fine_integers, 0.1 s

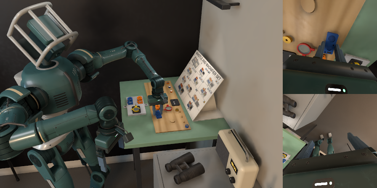R 495 -223 260, 0 0 -100, 0 -100 0, 110. L 422 368 22, -1 0 -100, -80 -60 1, 31. Base. Camera 871 -718 904, -38 75 -54, 90 43 -4
49475,-22286,25988,-31413,7,-7,11000,42237,36760,2208,28072,-14021,-97,3149,0,0,0

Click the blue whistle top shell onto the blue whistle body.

49478,-22281,25988,-31413,5,-7,11000,42237,36760,2408,28073,-14011,-105,0,-2,15,2
